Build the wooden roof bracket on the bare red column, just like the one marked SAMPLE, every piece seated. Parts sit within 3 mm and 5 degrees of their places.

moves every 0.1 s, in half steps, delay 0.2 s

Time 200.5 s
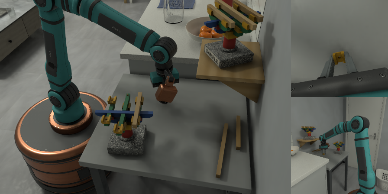C541 R505695477500600500598500522027

R496480498500502500500
R494460493
R484432480499506502500
R473410467497510503500
R455400453497514503500
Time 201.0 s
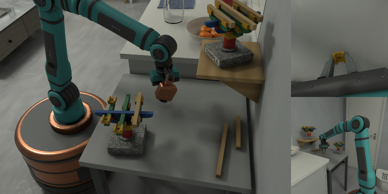C541 R504690476500600500598500521027

R437398443499518502500
R422404439499520502500
R412410435500522500500
R406418434500522500500
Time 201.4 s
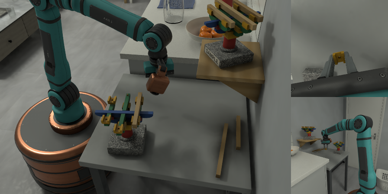C541 R495675467499600499599501512027

R404422433500524500500
R407430432500522500500
R411438434500522500500
R424452439500518500500
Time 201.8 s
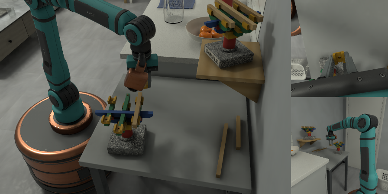C541 R482663458500600500600500501027

R439470448500514500500
R461494464500510500500
R478510480
R491512492
